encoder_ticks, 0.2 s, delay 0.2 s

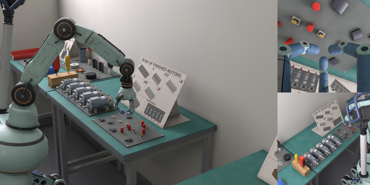R joints 30 19 101 8 52 -125, 400 -236 878, -1 2 -100, 0 100 2, 19, tips 0 -18 133, 15 9 133, -15 8 133. Torso joints 165. Base. Camera -571 -1835 1722, 51 78 -36, 84 -55 0
2393,2262,3199,2135,2635,629,19,0,-18,133,15,9,133,-15,8,133,165,0,0,2048

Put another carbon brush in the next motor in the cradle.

2478,2328,3129,2149,2639,536,19,0,-18,133,15,9,133,-15,9,133,165,0,0,2048
